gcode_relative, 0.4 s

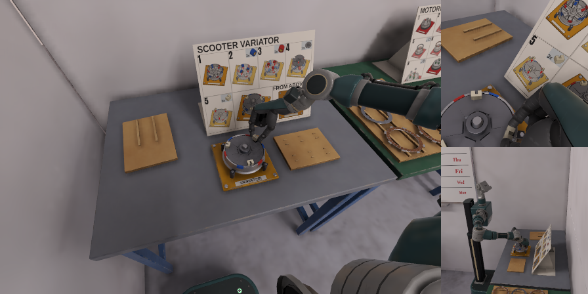R 484 -231 91, -27 33 -91, 87 48 -8, 6, tips 16 31 124, 16 60 126, 7 44 66, -10 42 58, -22 41 54. Base. Camera 125 -24 554, 59 -15 -80, -25 -97 0

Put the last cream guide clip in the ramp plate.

G91 G1 X0.2 Y-1.3 Z-4.7 A0.0 B0.0 C0.0 S0.0
M100 (thumb) -0.9 -2.2 0.3
M100 (index) -0.8 1.4 0.4
M100 (middle) 0.1 0.1 0.9
M100 (ring) 0.2 -0.2 1.8
